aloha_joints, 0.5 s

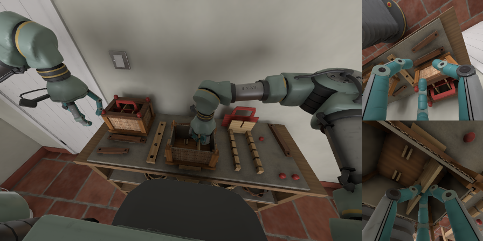R joints 100 18 -102 110 -114 95 -29, 428 -30 121, 2 -1 -100, 2 -100 1, 0, tips 0 -9 146, 5 5 145, -5 5 145. L joints 102 72 -76 117 -131 144 81, 373 384 264, 0 -1 -100, 0 100 -1, 44, tips 0 30 146, 26 -15 146, -26 -15 147. Torso joints 382. Base. Camera 106 13 568, 69 9 -72, 13 -99 0
[1.788, 1.256, -1.320, 2.034, -2.286, 2.518, 1.410, 0.31, 0.000, 0.030, 0.146, 0.026, -0.015, 0.146, -0.026, -0.015, 0.147, 1.740, 0.322, -1.775, 1.927, -1.987, 1.652, -0.502, 0.00, 0.000, -0.009, 0.146, 0.005, 0.005, 0.145, -0.005, 0.005, 0.145, 0.382, 0.000, 0.000, 0.000]

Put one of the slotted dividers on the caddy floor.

[1.789, 1.255, -1.320, 2.035, -2.286, 2.518, 1.410, 0.31, 0.000, 0.029, 0.147, 0.025, -0.015, 0.146, -0.026, -0.015, 0.147, 1.739, 0.321, -1.776, 1.927, -1.987, 1.652, -0.502, 0.03, 0.000, -0.012, 0.146, 0.007, 0.006, 0.145, -0.007, 0.006, 0.145, 0.382, 0.000, 0.000, 0.000]
